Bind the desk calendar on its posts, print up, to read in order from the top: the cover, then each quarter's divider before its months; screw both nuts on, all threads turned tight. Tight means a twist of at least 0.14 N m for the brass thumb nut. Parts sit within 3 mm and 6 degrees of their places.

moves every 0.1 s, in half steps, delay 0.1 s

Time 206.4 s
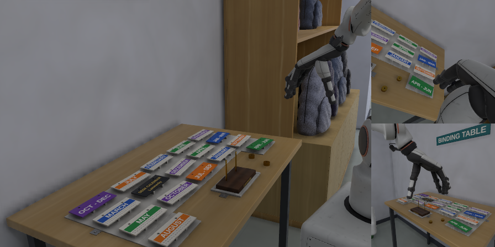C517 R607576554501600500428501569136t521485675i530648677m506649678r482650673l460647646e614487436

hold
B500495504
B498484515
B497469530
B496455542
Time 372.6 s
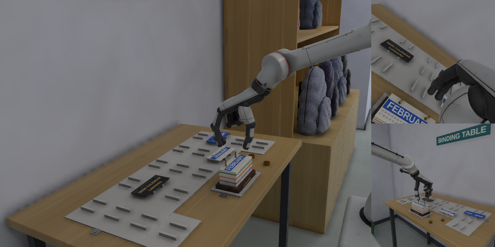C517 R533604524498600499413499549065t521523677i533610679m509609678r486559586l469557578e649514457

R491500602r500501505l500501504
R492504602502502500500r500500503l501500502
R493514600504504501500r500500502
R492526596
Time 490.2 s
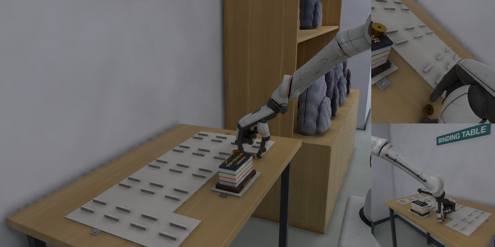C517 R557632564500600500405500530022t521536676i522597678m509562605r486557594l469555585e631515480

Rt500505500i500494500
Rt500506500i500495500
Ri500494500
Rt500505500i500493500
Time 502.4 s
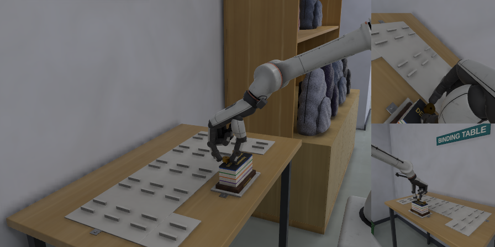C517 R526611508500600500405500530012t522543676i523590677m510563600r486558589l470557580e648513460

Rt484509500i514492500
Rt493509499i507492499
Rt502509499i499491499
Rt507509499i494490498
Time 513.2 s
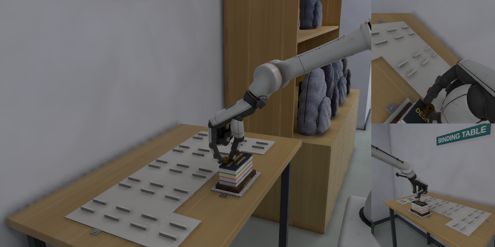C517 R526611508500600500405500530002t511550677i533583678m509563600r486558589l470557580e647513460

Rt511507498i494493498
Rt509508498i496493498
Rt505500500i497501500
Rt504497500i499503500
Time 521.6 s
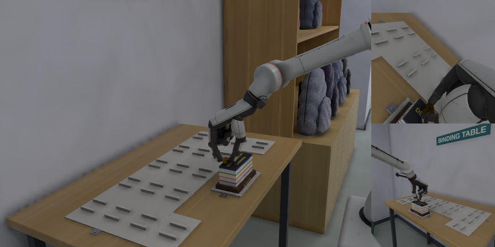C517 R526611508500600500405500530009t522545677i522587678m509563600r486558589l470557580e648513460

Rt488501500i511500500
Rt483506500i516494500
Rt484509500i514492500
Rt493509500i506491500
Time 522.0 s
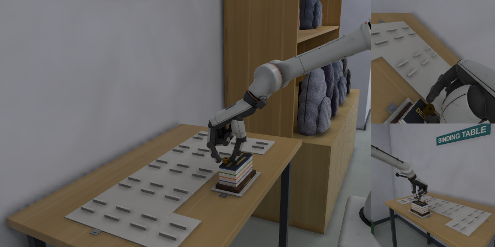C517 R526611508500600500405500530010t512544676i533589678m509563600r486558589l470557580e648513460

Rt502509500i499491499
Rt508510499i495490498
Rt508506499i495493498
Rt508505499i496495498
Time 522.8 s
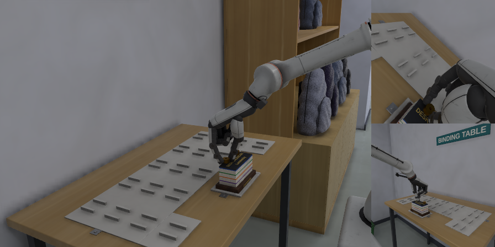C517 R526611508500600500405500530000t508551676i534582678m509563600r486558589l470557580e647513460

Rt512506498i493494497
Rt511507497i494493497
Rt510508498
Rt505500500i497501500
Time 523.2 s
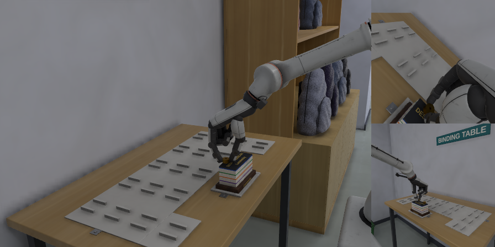C517 R526612508500600500405500530006t518547677i525585678m509563600r486558589l470557580e647513460

Rt503497500i498503500
Rt503496500i499505500
Rt499497500i502504500
Rt491499500i508501500
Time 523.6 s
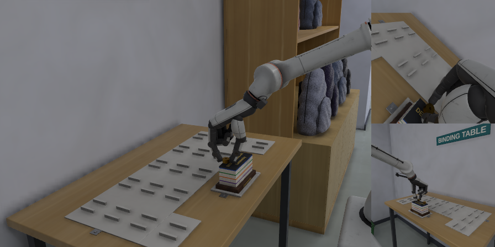C517 R526611508500600500405500530010t523544677i522588678m510563600r486558589l470557580e647513460

Rt484504500i514496500
Rt482508500i515492500
Rt489509499i510492499
Rt498509499i502492499
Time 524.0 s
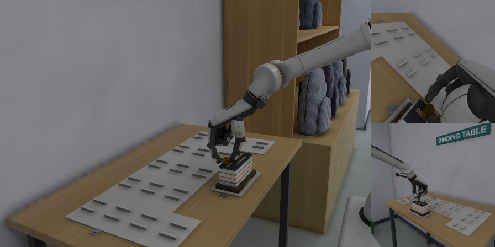C517 R526611508500600500405500530007t508546677i536586678m509563600r486558589l470557580e647513460

Rt506510499i496491498
Rt508509499i495491498
Rt508505500i496495499
Rt508504499i496496498
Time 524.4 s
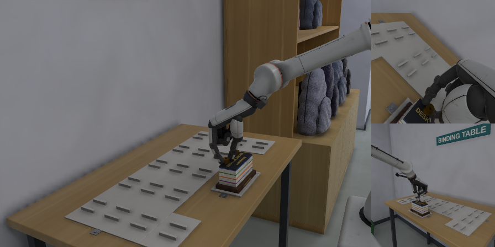C517 R526611508500600500405500530000t506554676i537579677m509563600r486558589l470557580e647513460

Rt509503499i495496498
Rt510503499i494497498
Rt511504499i493496498
Rt513505498i493495498
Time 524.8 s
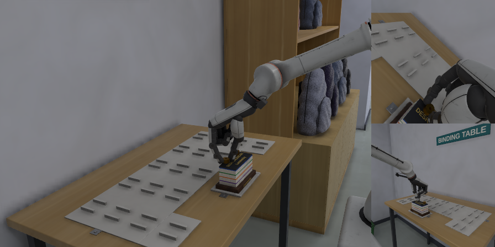C517 R526611508500600500405500530000t509551676i533582678m509563600r486558589l470557580e647513460

Rt513506497i494494497
Rt512508497i495493497
Rt510509497
Rt505499500i498502500
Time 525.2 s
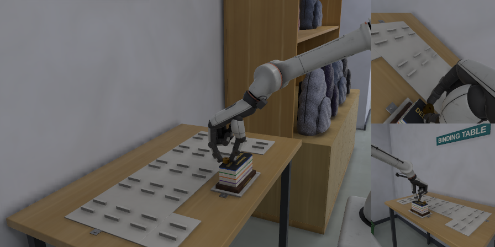C517 R526611508500600500405500530007t518546676i524586678m509563600r486558589l470557580e647513460

Rt503496500i499504500
Rt501496500i500504500
Rt494498500i505502500
Rt486502500i512498500
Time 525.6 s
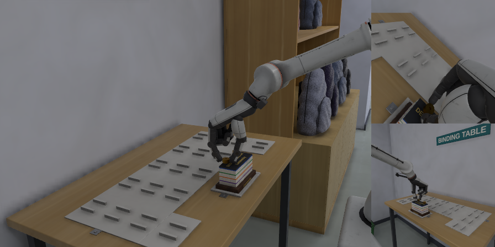C517 R526611508500600500405500530012t523543677i522589678m510563600r486558589l470557580e648513460

Rt482507500i516494500
Rt487510500i513492500
Rt495510499i505492499
Rt503510499i498491498
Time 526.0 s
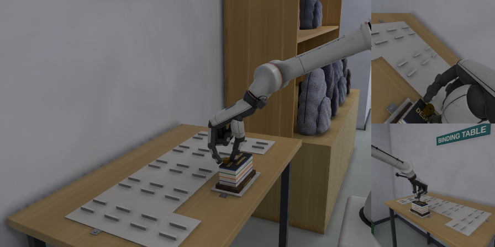C517 R526611508500600500405500530005t505548677i538585678m509563600r486558589l470557580e648513460

Rt507509499i494490498
Rt508505500i495494499
Rt508504500
Rt509504499i496496498
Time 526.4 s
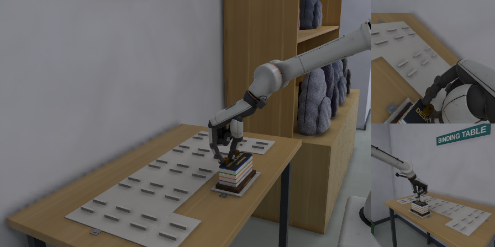C517 R526611508500600500405500530000t506554676i536579678m509563600r486558589l470557580e648513460

Rt510504498i495496497
Rt511504498i494496497
Rt511505498i493496497
Rt512506498i493495498
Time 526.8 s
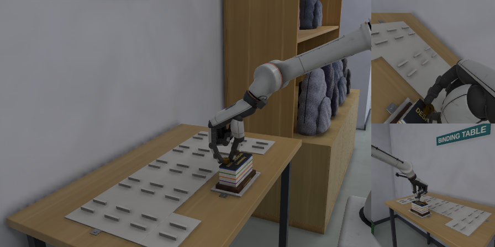C517 R526611508500600500405500530001t511550676i532583678m509563600r486558589l470557580e647513460

Rt511507498i493494498
Rt510508497
Rt505499500i497501500
R500500500t503497500i499504500
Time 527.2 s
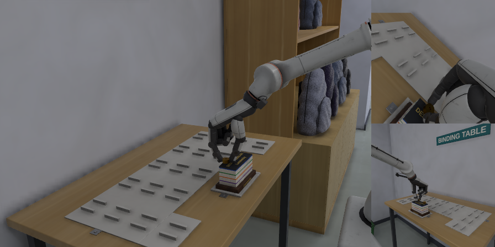C517 R526611508500600500405500530006t520547677i522586678m509563600r486558589l470557580e647513460

Rt502496500i500505500
Rt497497500i503504500
Rt489500500i509500500
Rt483505500i515495500
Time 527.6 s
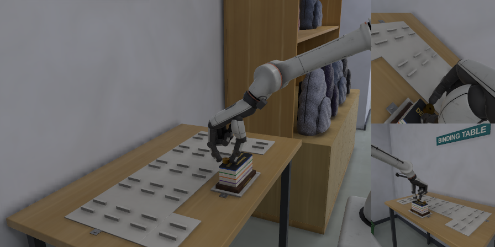C517 R526612508500600500405500530012t523543677i523590678m510563600r486558589l470557580e647513460

Rt483508500i515492500
Rt491509499i508492499
Rt500509499i500491499
Rt506510499i495490498
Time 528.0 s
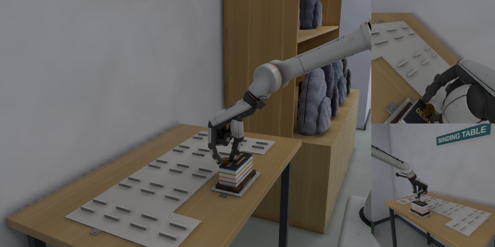C517 R526611508500600500405500530002t504550677i540583678m509563600r486558589l470557580e647513460

Rt508509499i495491498
Rt508505500i496495499
Rt508504499i496496498
Rt509503499i495496498
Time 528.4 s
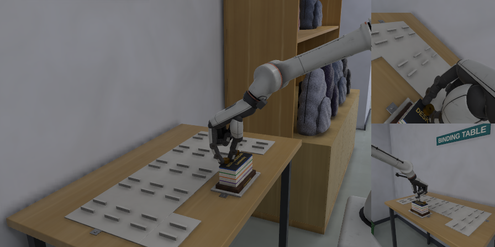C517 R526612508500600500405500530000t506554676i536579678m509563600r486558589l470557580e647513460

Rt511503498i494496497
Rt512504498i493496497
Rt514505498i493495497
Rt513507498i493494498
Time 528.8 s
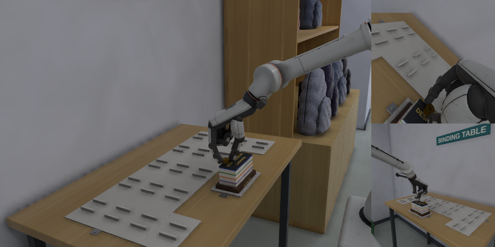C517 R526612508500600500405500530003t510549676i530583678m509563600r486558589l470557580e647513460

Rt512508498
hold
Rt505498500i499502500
Rt503495500i499505500
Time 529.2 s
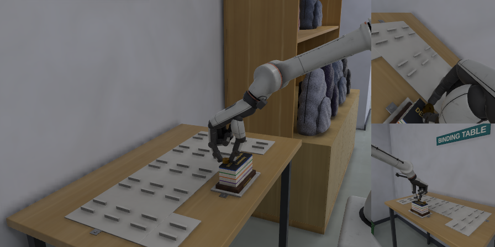C517 R526612508500600500405500530006t521547677i522586678m509563600r486558589l470557580e647513460

Rt500496500i500505500
Rt492498500i506502500
Rt485503500i513497500
Rt482508500i516493500
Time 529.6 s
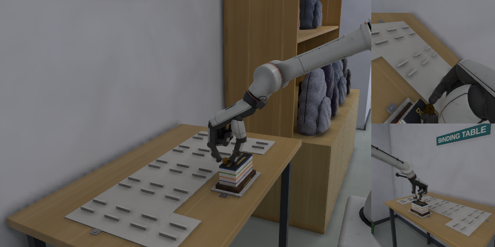C517 R526612508500600500405500530013t521543677i523590678m509563600r486558589l470557580e647513460

Rt488509499i512492499
Rt497509499i504492499
Rt504509499i497491498
Rt507509499i494490498
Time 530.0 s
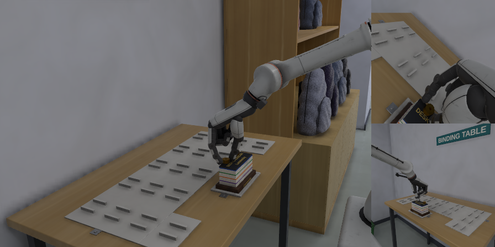C517 R526612508500600500405500530000t504551676i540582677m509563600r486558589l470557580e647513460

Rt508505500i496494499
Ri496496499
Rt509504499i496497498
Rt510504499i495497498
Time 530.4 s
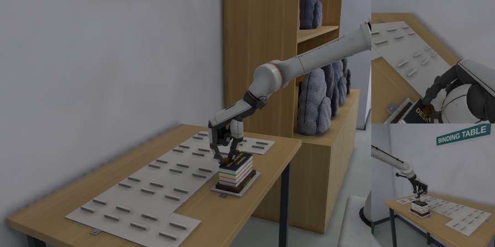C517 R526611508500600500405500530000t507553676i536579678m509563600r486558589l470557580e647513460

Rt511504498i493497497
Rt512505498i493496497
Rt513506498i493495498
Rt512507498i495493498
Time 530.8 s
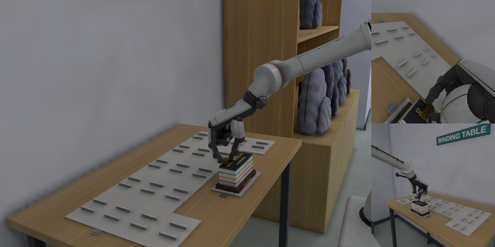C517 R526612508500600500405500530003t513549676i529584678m509563600r486558589l470557580e647513460

hold
Rt506499500i497501500
Rt504497500i498504500
Rt503496500i499505500
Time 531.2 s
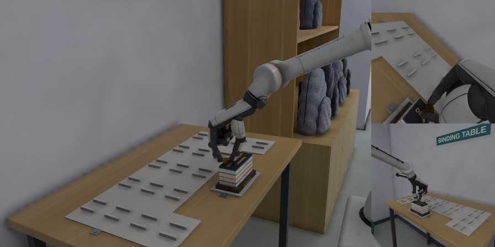C517 R526612508500600500405500530008t520546677i523586678m509563600r486558589l470557580e647513460

Rt496498499i504503499
Rt488501500i511500500
Rt483506500i516495500
Rt484509500i514492500
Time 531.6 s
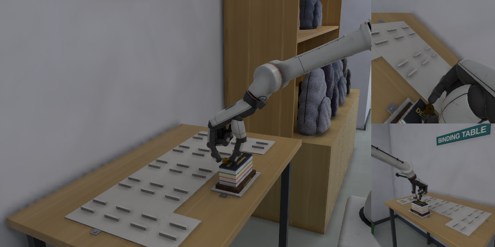C517 R526612508500600500405500530012t518543676i527590677m509563600r486558589l470557580e647513460

Rt492509499i506491499
Rt501509499i499491499
Rt508510499i495491498
Rt509506500i495494499
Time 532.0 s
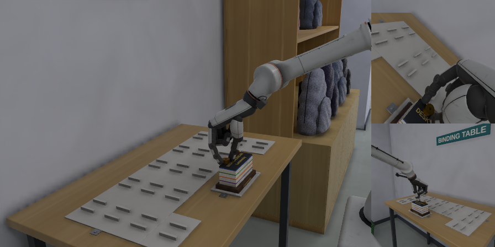C517 R526612508500600500405500530000t504553676i539580677m509563600r486558589l470557580e647513460

hold
Rt509504499i496495498
Rt510504499i495496498
Rt512504498i494496497
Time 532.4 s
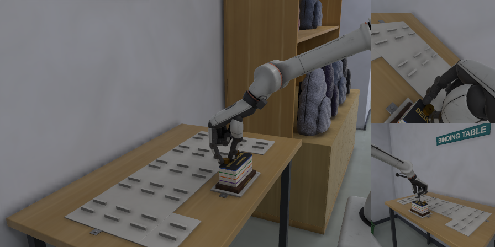C517 R526611508500600500405500530000t506553677i536580678m509563600r486558589l470557580e647513460

Rt513505498i493496497
Rt513506498i493494497
Rt512507498i493493498
Rt511508498
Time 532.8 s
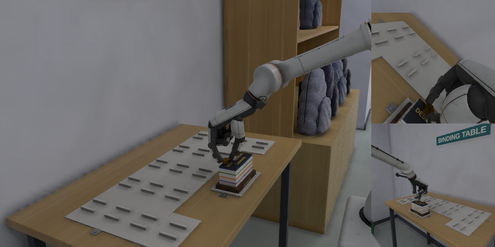C517 R526612508500600500405500530005t514548676i528585678m509563600r486558589l470557580e647513460

Rt507499500i497501500
Rt504497500i499503500
Rt503496500i499505500
Rt499497499i501504499
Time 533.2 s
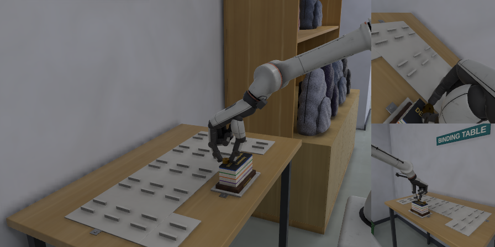C517 R526612508500600500405500530009t522545677i522587678m509563600r486558589l470557580e647513460

Rt491499500i508501500
Rt484504500i514496500
Rt483508500i516492500
Rt489509499i510492499
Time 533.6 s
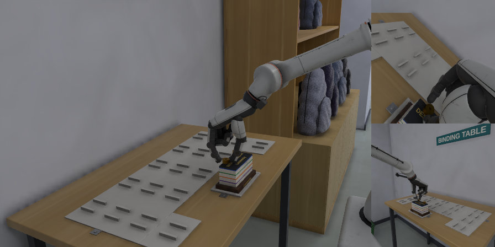C517 R526612508500600500405500530011t515544677i530589678m509563600r486558589l470557580e647513460

Rt498509499i502492499
Rt505509499i496491498
Rt508509499i495491498
Rt508505500i496495499
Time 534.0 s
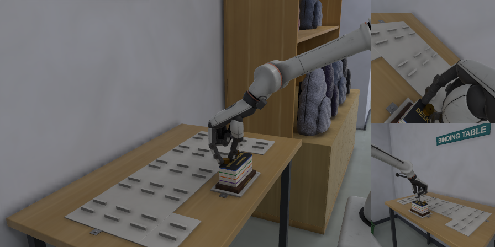C517 R526612508500600500405500530000t505554676i538579677m509563600r486558589l470557580e647513460

Rt508504500i496496499
Rt509503499i495497498
Rt510503499i494497498
Rt511504498i493496497
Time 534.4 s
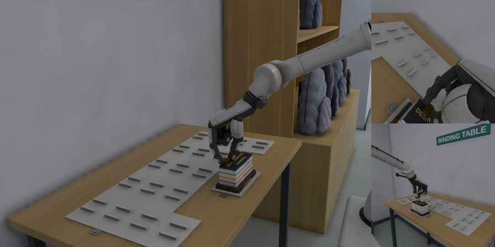C517 R526611508500600500405500530000t508552676i535580678m509563600r486558589l470557580e647513460

Rt512505498i493496498
Rt513506498i494494498
Rt512508498i495493498
Rt510509498
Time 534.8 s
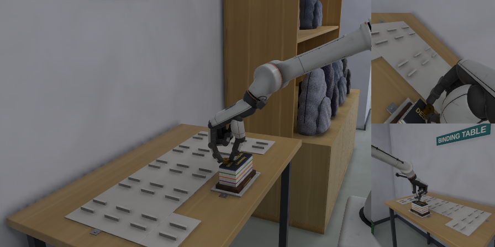C517 R526612508500600500405500530006t515547676i526585678m509563600r486558589l470557580e647513460

Rt506499500i498502500
Rt504496500i499505500
Rt502496499
Rt495498499i505503499
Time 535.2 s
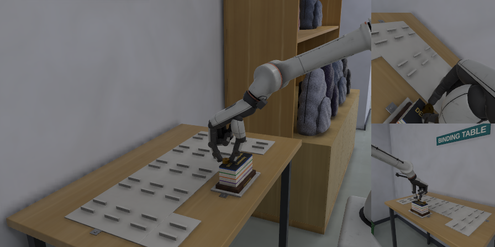C517 R526612508500600500405500530010t522544677i522588678m509563600r486558589l470557580e647513460

R502500500t486502500i512498500
Rt482507500i516494500
Rt486510500i513491500
Rt494509499i505492499
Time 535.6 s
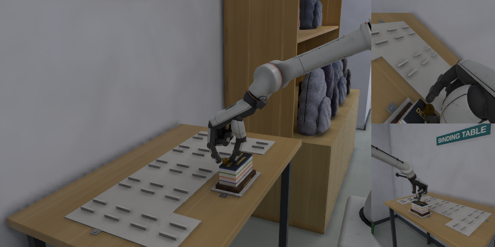C517 R526611508500600500405500530009t511545677i534588678m509563600r486558589l470557580e647513460

Rt503510499i498491498
Rt508509499i495491498
Rt508506500i495494499
Rt508504500
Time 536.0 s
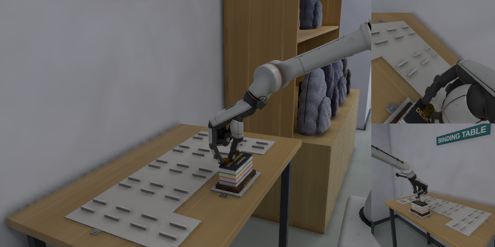C517 R526612508500600500405500530000t505554676i538579677m509563600r486558589l470557580e647513460

Rt509504500i495495498
Rt510504499i495495498
Rt511504498i493495497
Rt512505498i493495497
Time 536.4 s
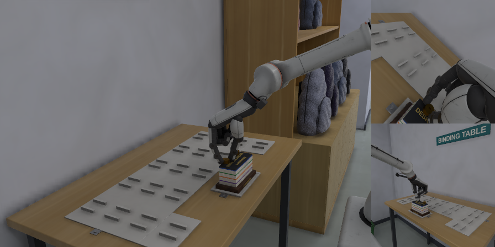C517 R526611508500600500405500530000t509551677i534582678m509563600r486558589l470557580e647513460

Rt512506498i493494497
Rt512507497i494493497
hold
Rt506499500i497501500
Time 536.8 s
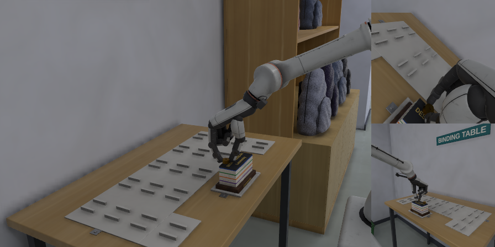C517 R526612508500600500405500530005t517548677i525585678m509563600r486558589l470557580e647513460

Rt504496500i499504500
Rt503495500i499505500
Rt498497500i503503500
Rt490500500i510500500
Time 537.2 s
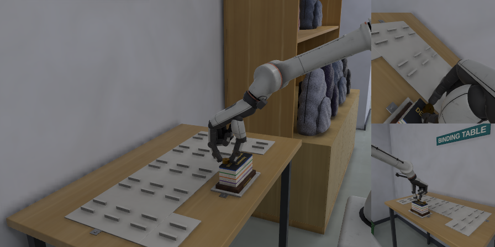C517 R526612508500600500405500530010t523544676i522589678m510563600r486558589l470557580e647513460

Rt483505500i515495500
Rt483508500i515492500
Rt490509500i508492500
Rt500509500i500492499
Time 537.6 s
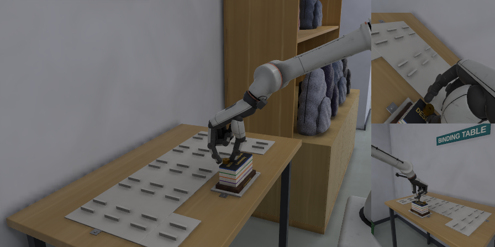C517 R526612508500600500405500530006t507547676i537586678m509563600r486558589l470557580e647513460

Rt506510499i495491498
Rt508509499i495491498
Rt508504499i496495498
Rt508503499i496496498
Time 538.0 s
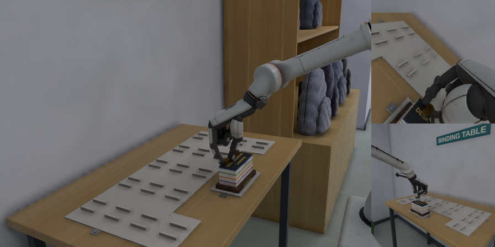C517 R526612508500600500405500530000t506555676i537579678m509563600r486558589l470557580e647513460

Rt509503499i495496497
Rt511503499i494496498
Rt512503499i493496498
Rt513504498i492495497
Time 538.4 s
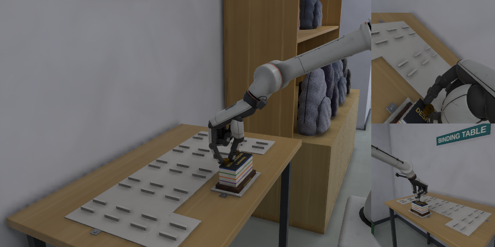C517 R526612508500600500405500530000t509552676i533582678m509563600r486558589l470557580e647513460

Rt513506498i493494497
Rt512508498
Rt510509498
Rt506498500i498502500
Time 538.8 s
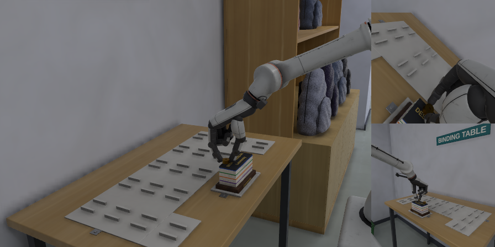C517 R526612508500600500405500530006t517547676i523586678m509563600r486558589l470557580e647513460

Rt506495500i499505500
Rt503495500i500505500
Rt494498500i507502500
Rt485503500i513497500
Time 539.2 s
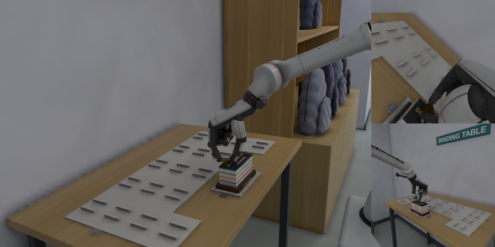C517 R526612508500600500405500530012t523543676i522589678m510563600r486558589l470557580e647513460

Rt482508500i516493500
Rt487509500i511492500
Rt496509499i503492499
Rt504509499i497491498
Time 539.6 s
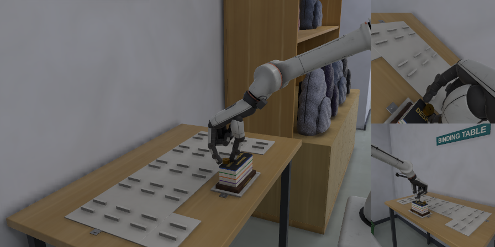C517 R526611508500600500405500530004t505549677i539584678m509563600r486558589l470557580e647513460

Rt508510499i495490498
Rt508505500i496494499
Rt508504500i496495499
Rt509504499i495495498
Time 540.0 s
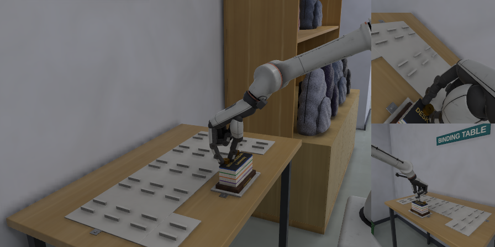C517 R526611508500600500405500530000t506553676i537580678m509563600r486558589l470557580e647513460

Rt511504498i494496497
Rt512503498i493496497
Rt514504498i493496497
Rt514505499i493495498
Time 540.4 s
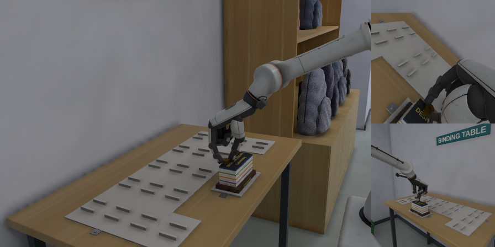C517 R526612508500600500405500530001t510551676i530583678m509563600r486558589l470557580e647513460

Rt513506499i494493498
Rt512507498i496493498
Rt509506498i499493498
Rt507501499i499499499
